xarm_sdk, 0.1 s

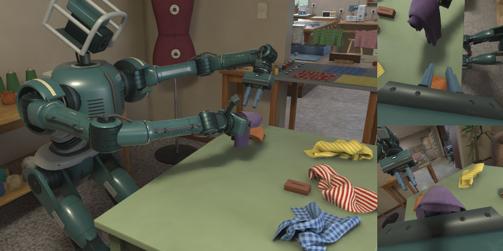R 589 202 946, 32 93 -18, 93 -34 -12, 4. L 515 343 955, -5 -59 -81, -100 7 1, 29. Base. Camera 1036 -873 1362, -51 78 -35, 84 54 -2
right.set_servo_cartesian([589.4, 202.1, 945.7, -147.1, -77.3, 37.6])
right.set_gripper_position(29)
left.set_servo_cartesian([515.3, 342.6, 954.6, 179.5, -36.0, -93.8])
left.set_gripper_position(223)
base.move(0.0, 0.0, 0.0)

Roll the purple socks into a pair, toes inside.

right.set_servo_cartesian([591.6, 203.8, 938.9, -128.3, -70.9, 18.7])
right.set_gripper_position(3)
left.set_servo_cartesian([514.9, 342.2, 950.3, 179.6, -35.4, -93.9])
